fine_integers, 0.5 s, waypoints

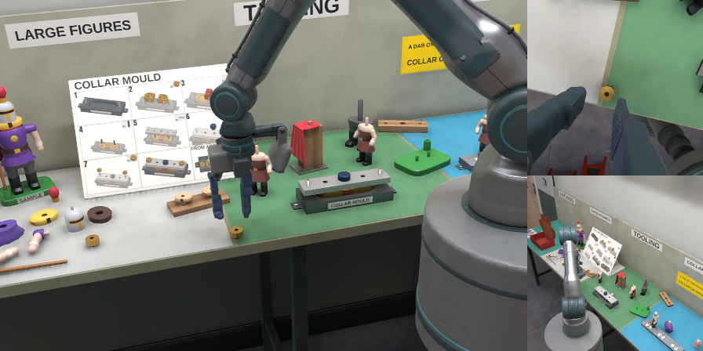R 397 370 66, 0 0 -100, -26 -97 0, 41. Base. Camera -608 779 691, 81 -37 -45, -44 -90 -5
39657,37049,6602,31149,-4070,-64,4094,0,0,0

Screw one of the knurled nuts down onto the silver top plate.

39928,37102,1514,31145,-4078,-71,4094,4,-1,-1
